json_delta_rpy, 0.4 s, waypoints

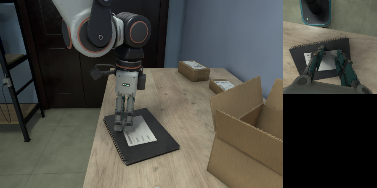R 192 -456 36, 2 7 -100, 97 -25 0, 44. Camera -274 -381 356, 86 -23 -45, -25 -97 2

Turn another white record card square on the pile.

{"arm": {"position": {"x": -3.9, "y": 2.2, "z": 17.6}, "rotation": {"roll": 0.0, "pitch": -0.2, "yaw": -2.3}}}
